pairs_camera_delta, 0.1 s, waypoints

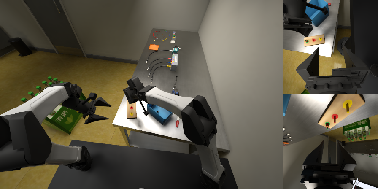R -66 37 721, -42 0 91, -83 41 -38, 42. L -183 92 565, 68 44 59, 1 79 -61, 75. Camera 701, 0 -63 -78

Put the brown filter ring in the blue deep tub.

R: position x=-8 y=+2 z=+11 rotation rx=+0.0 ry=+0.0 rz=-0.3 | L: position x=+0 y=+0 z=+0
